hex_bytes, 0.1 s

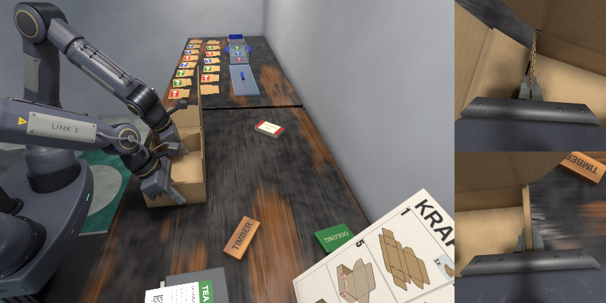R -138 500 446, 46 89 5, 10 0 -99, 9. L -158 508 663, 39 91 14, 33 1 -94, 2. Base. Camera 1307, -1 61 79, 100 2 0

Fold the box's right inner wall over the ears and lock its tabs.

8007FB7FF8027F780AED3800800800800800800CC9800800800
